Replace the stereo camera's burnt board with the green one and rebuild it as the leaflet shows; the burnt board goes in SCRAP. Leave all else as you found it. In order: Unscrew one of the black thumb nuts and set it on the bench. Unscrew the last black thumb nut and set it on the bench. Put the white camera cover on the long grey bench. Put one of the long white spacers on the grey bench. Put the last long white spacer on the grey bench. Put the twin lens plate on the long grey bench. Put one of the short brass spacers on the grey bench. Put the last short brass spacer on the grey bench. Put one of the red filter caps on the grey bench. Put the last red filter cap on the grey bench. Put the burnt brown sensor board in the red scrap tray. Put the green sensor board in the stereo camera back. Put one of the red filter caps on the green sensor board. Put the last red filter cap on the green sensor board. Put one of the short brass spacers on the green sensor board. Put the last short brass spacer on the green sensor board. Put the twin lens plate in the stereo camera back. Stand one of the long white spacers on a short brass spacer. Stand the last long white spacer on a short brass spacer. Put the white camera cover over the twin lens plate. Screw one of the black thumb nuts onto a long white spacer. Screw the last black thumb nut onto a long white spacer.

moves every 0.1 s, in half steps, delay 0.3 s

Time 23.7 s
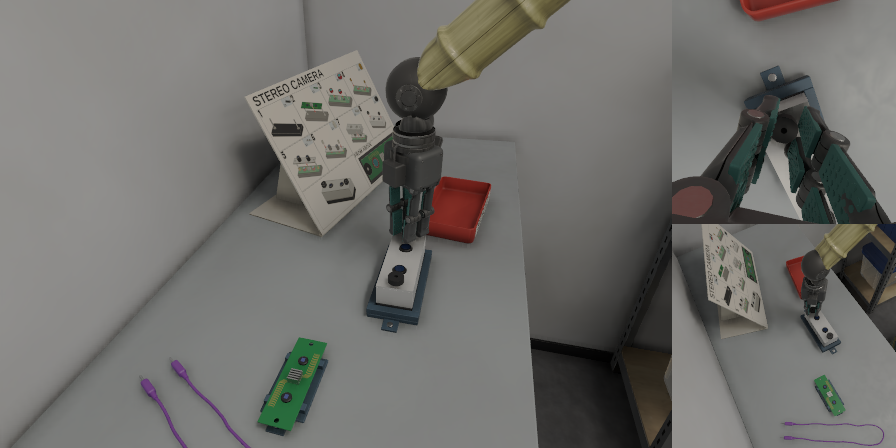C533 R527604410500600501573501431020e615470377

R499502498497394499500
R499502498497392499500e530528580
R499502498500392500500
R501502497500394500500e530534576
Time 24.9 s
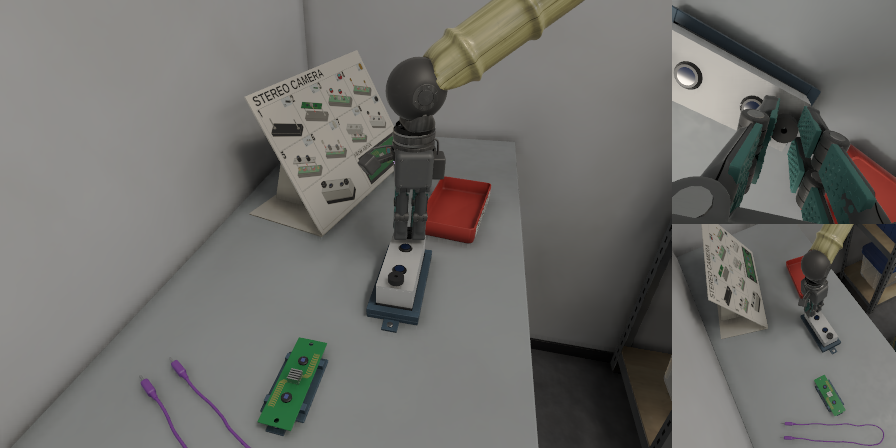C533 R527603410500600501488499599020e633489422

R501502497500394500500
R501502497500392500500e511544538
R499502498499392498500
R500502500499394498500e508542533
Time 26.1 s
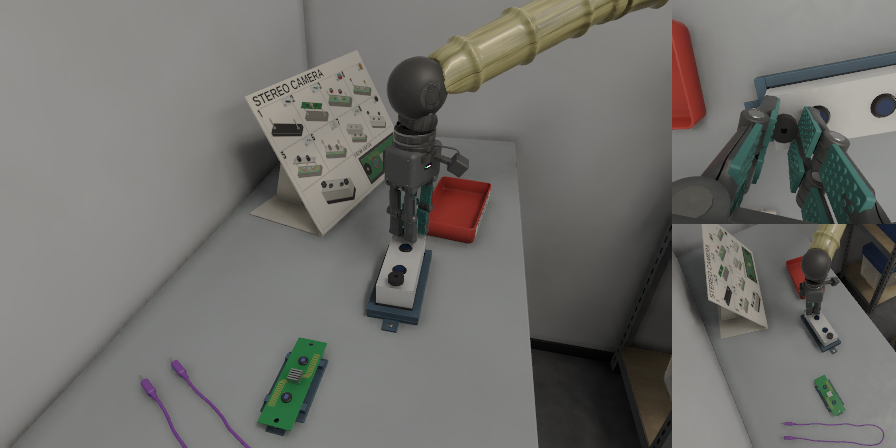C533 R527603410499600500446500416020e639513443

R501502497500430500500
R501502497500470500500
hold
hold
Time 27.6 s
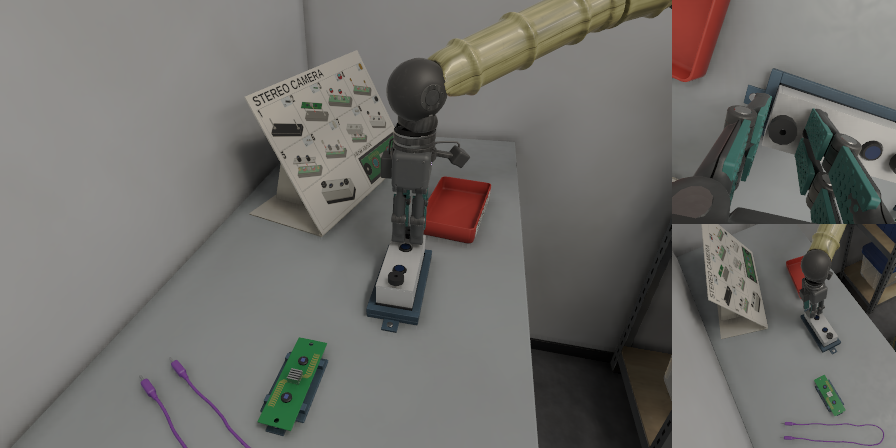C533 R527604410500600500455500411034e639513443

R499500498500606500500e495468480
R499498498500606500500
R502498499498606501500
R502498499500606500500e495464473
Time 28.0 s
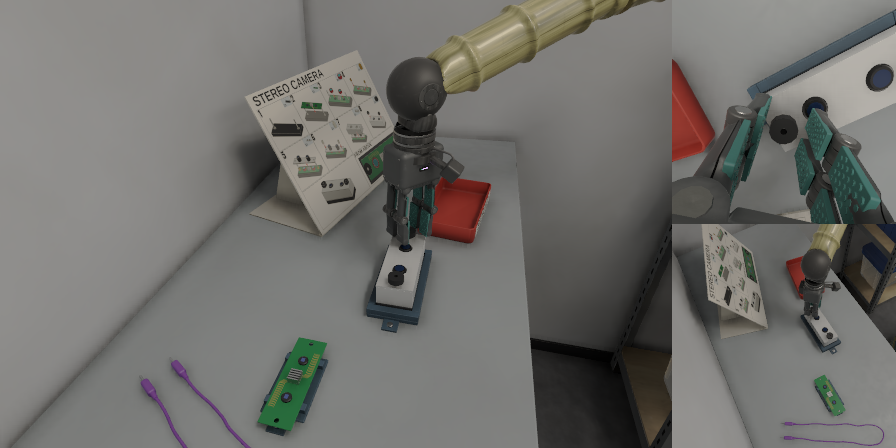C533 R527604410500600500405500470034e638506438

R502498499500606500500
R499500498500606500500
R499498498500606500500e488462465
R499498498500604500500
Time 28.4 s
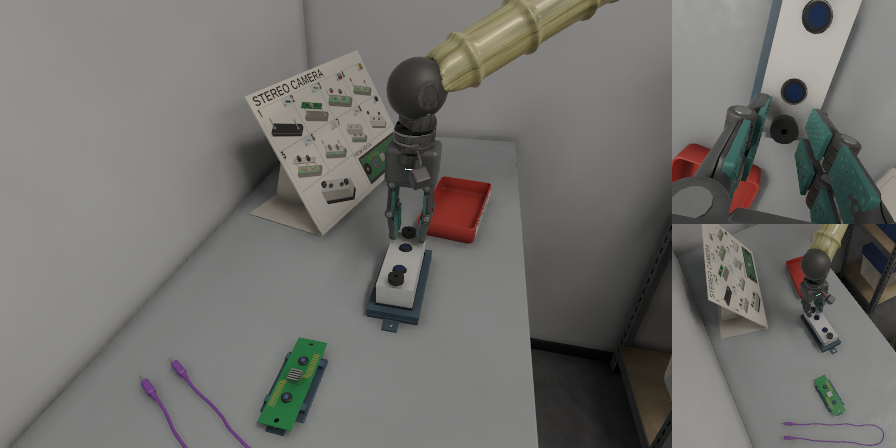C533 R527604410500600500413500549034e636498432

R500500500500604500500
R500500500500606500500e485462453
R499496498500606500500
R502498499498606501500
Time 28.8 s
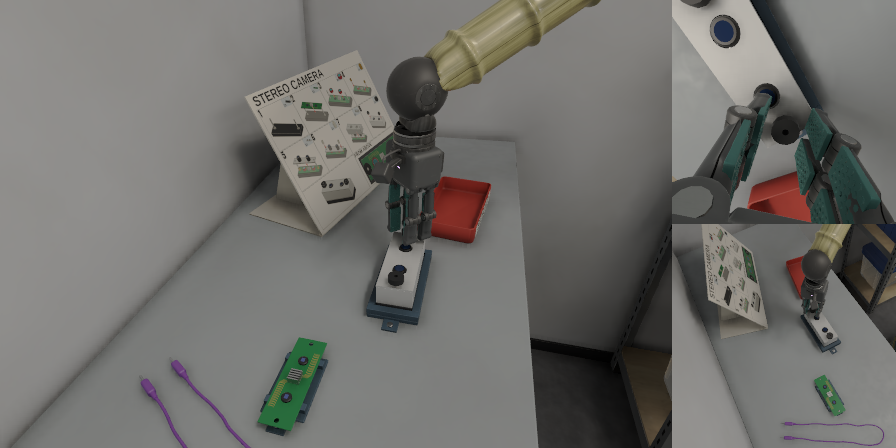C533 R527604410500600500475500597034e633489423

R500498500500606500500e480462444
R500500500499604498500
R500500500500604500500
R501500497500606500500
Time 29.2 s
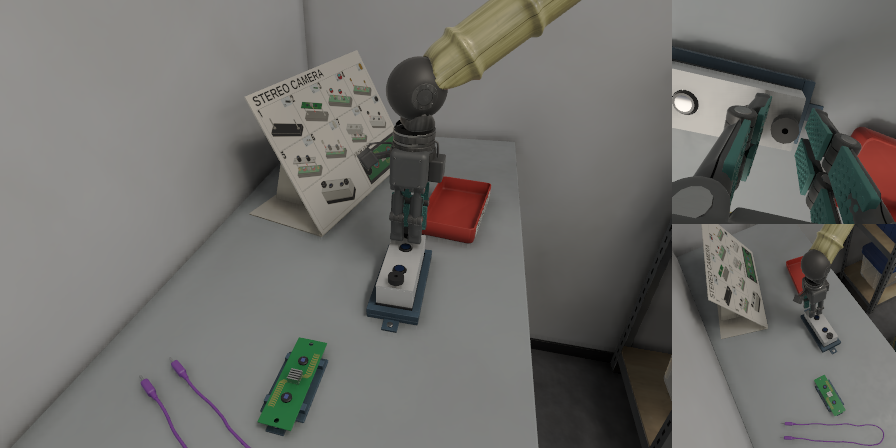C533 R527604410499600500553500585034e629481411

R501496497500606500500e475474431
R500498500500606500500
R501500502500604500500
R499498498500604500500e468484428
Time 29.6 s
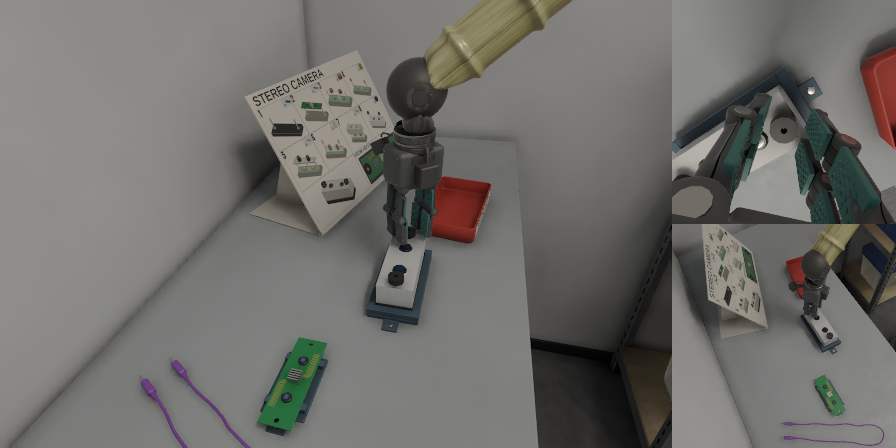C533 R527603409500600500598500520034e623474396

R501498497500606500500
R500500500500606500500
R500502500500604500500e467500426
R499500498500604500500
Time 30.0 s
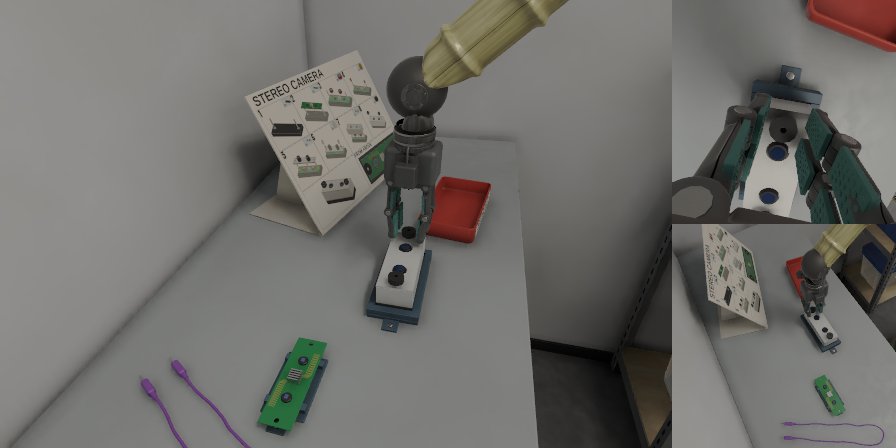C533 R527603410500600500582500443034e617470380

R500500500500606500500
R500498500500606500500e466510429
R500500500500602500483
R501500502500570500500
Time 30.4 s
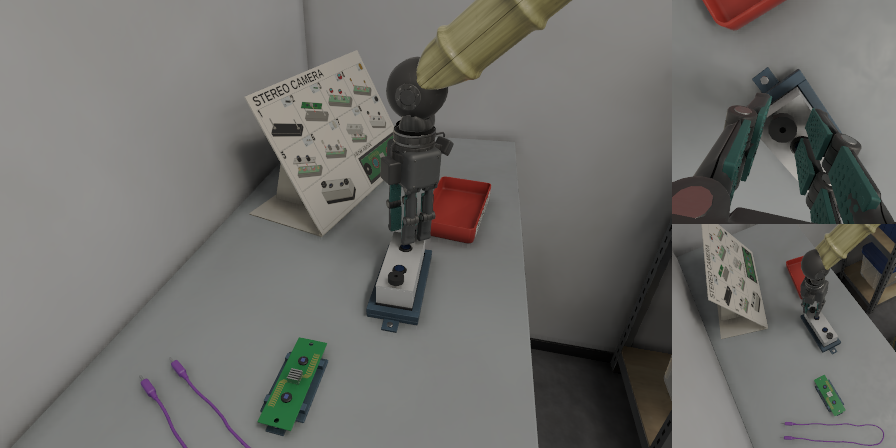C533 R527604410499600500515500401034e609471363

R502500499500530500500
R502500499500474500494
R502500499500422500500
R500500500500398500500e533488574
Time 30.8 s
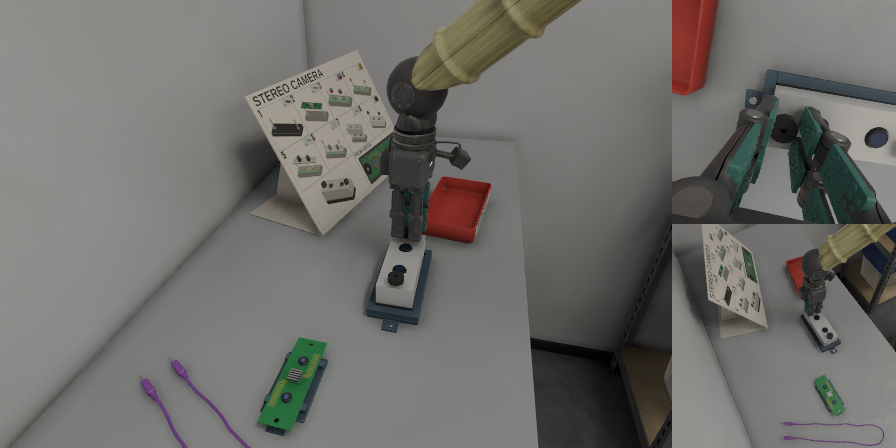C533 R526604410499600500455500411020e604473353

R500500500500392500500
R499500498500394500500e535494581
R499500498500394500500
R499500498500394500500
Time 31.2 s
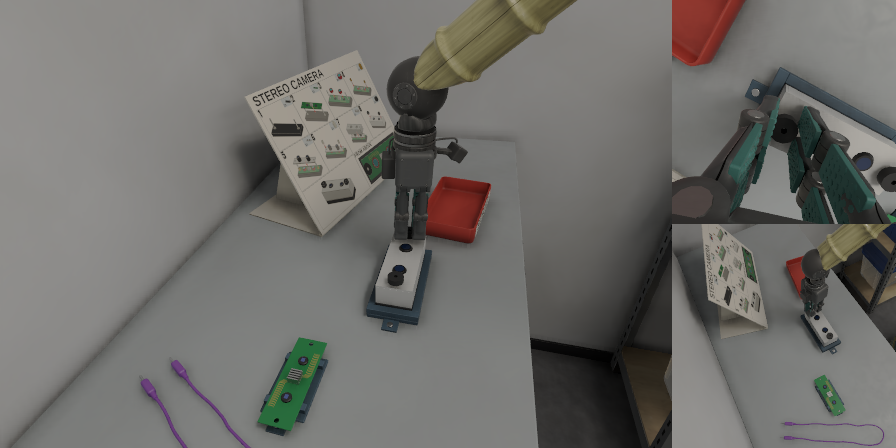C533 R527604410500600500511500401020e610470366

R499500498498394501500e535508584
R499502498498394501500
R500502500498394501500e534518583
R499502498500394500500
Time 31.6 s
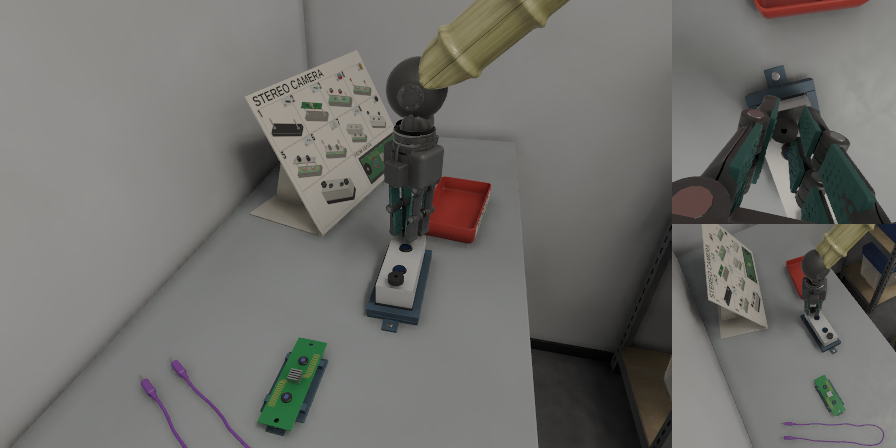C533 R527603410500600501580501440020e618471382

R499502498499394498500e532528579
R501502497499394498500
R501502497498394501500
R501502497498394501500e527536572
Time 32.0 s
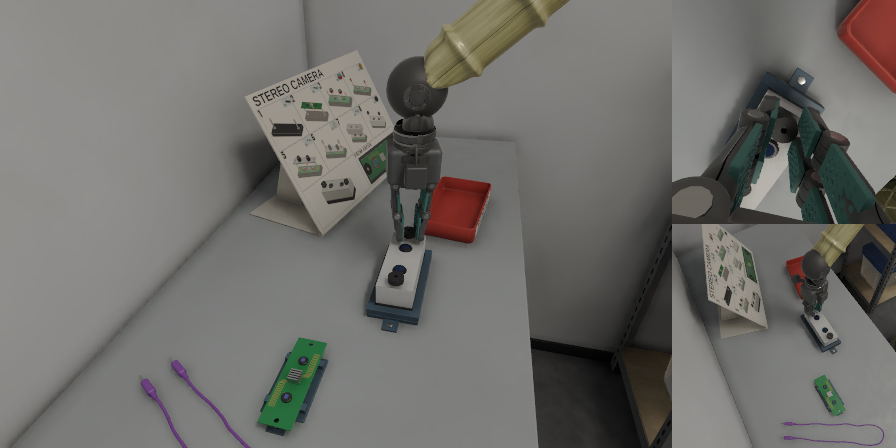C533 R527603410500600501599500516020e624475399

R499502498499394498500
R499502498499394498500e522544566
R501502497500394500500
R502502499498394501500
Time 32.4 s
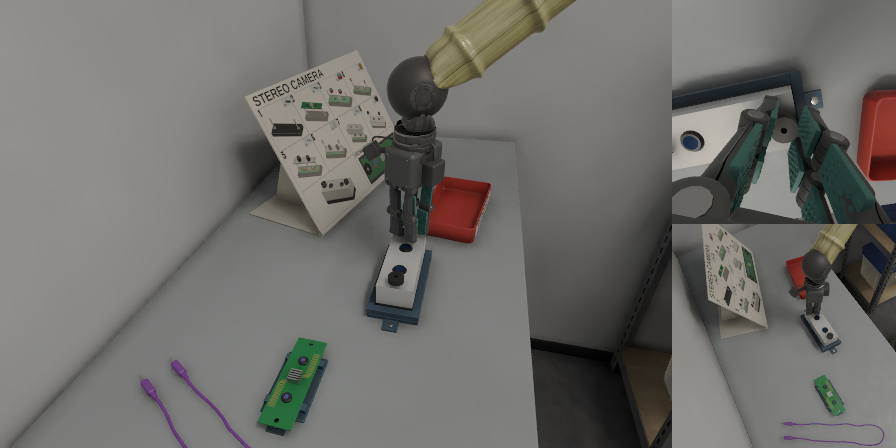C533 R527603410500600501556500583020e630482413

R499502498500394500500e517544551
R499502498500394500500
R499502498500394500500e513544544
R501502497500394500500
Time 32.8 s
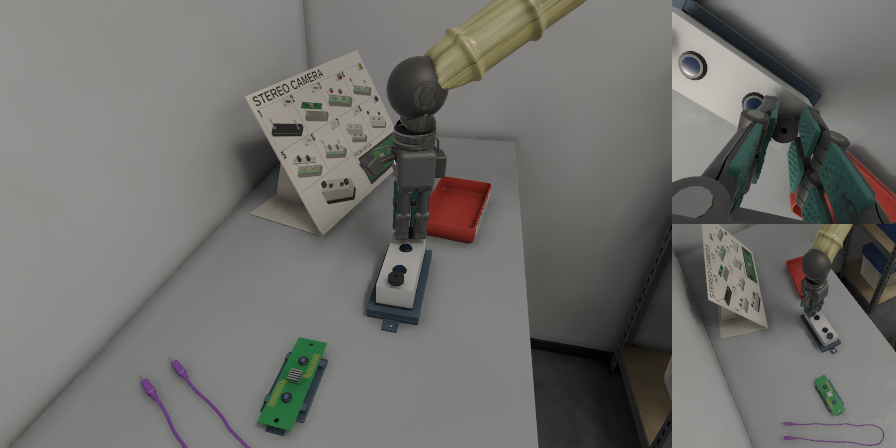C533 R527603410500600500478500598020e634491425

R501502497500394500500
R501502497500394500500e510540532
R499502498500394500500
R500502500500394500500e508540528
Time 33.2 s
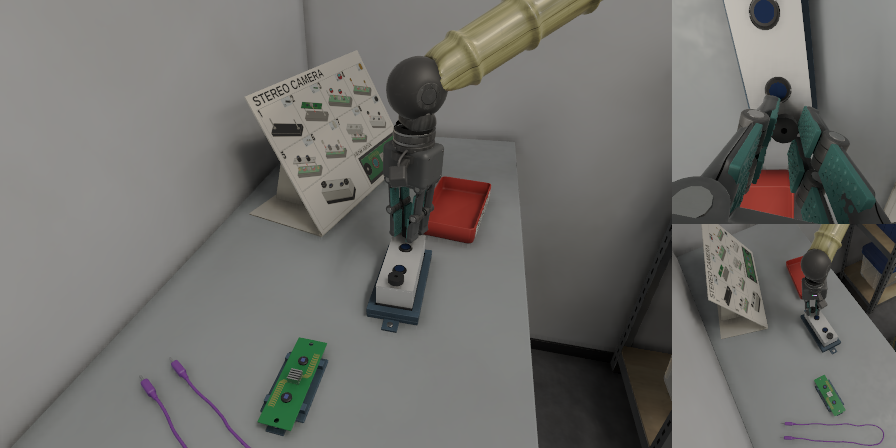C533 R527603410500600500414500551020e637500434

R500502500500394500500
R500502500502394499500e504534521
R502500499502394499500
R501500497500394500500e504532519
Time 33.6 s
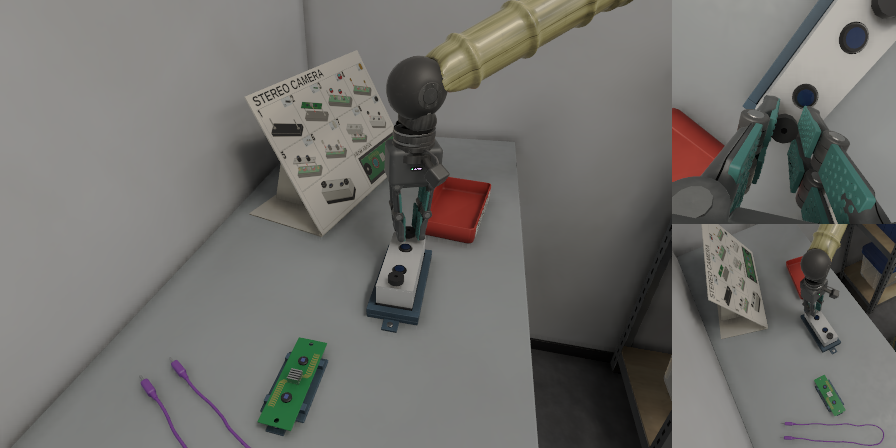C533 R527603410500600500404499473020e638508440

R501500497500396500500
R500500500500400500500e502530515
R499500498500400500500
R500500500500426500500
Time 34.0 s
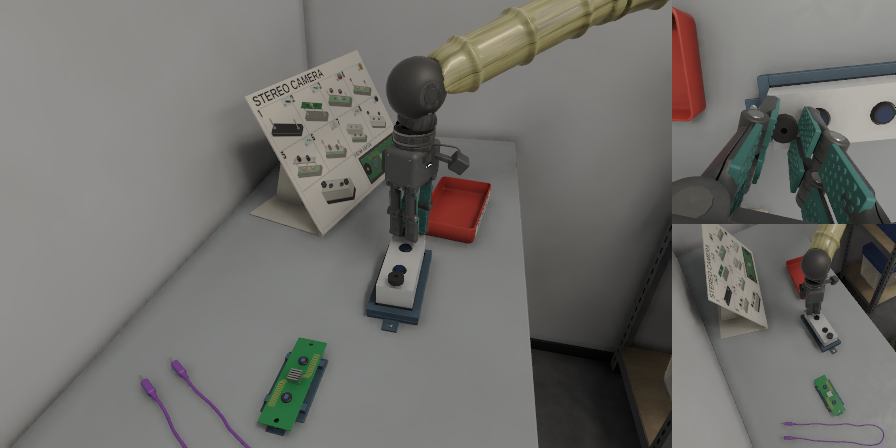C533 R527603410500600500453500412020e639515444

R500498500500466500500
R499494498
R501490497
R502490499
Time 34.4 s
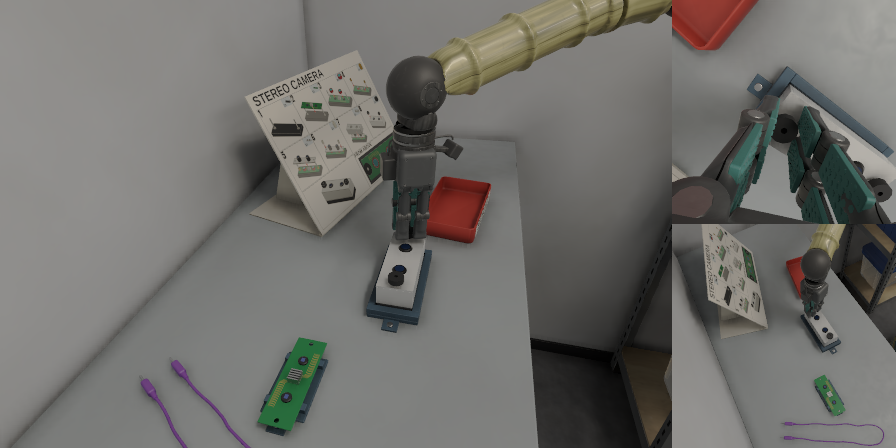C533 R527603410500600500513500401020e640518446

hold
hold
hold
hold
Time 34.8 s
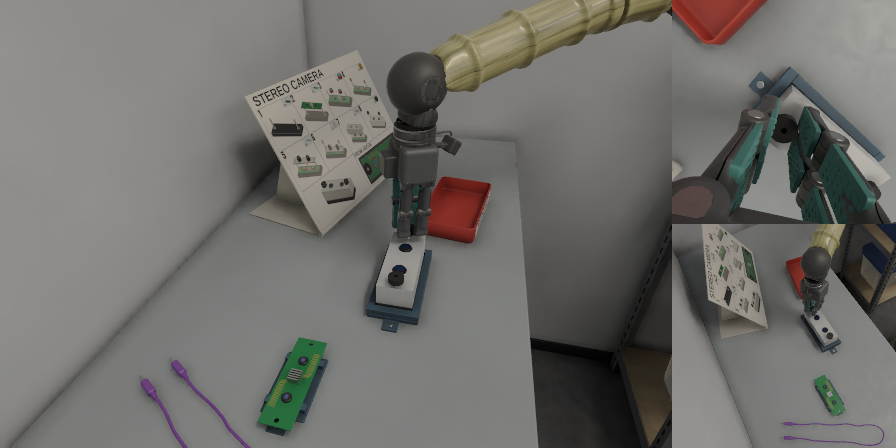C533 R527602410500600500514500401020e640518445

R496492498500510500500e497500499
R491486496500522500500e492496495
R480490494500544500500e482488485
R470498493500568500500e472484477
R462506491500586500500e464482471
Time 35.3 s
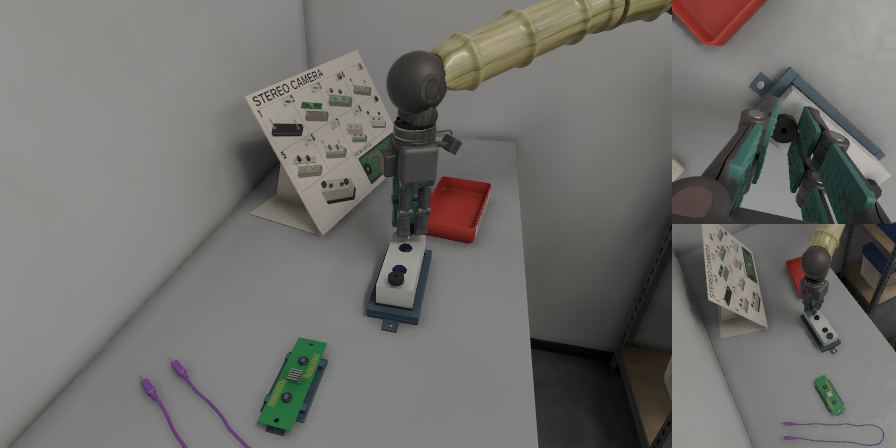C533 R526601410500600499508499400020e639517445

R459512490502596499500e459482467
R459512490500600500500e458482465
R459512490501600502500e459482464
R459510490501600502500e458484462
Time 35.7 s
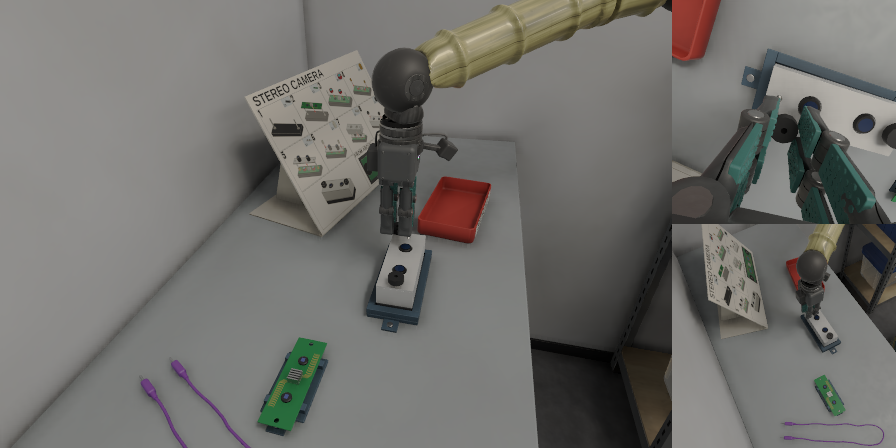C533 R519601408500600499455500411020e631514439

R458510488501600502500e457486460
R457512491500600500500
R457512491500600500500
R458510488501600502500e459488455
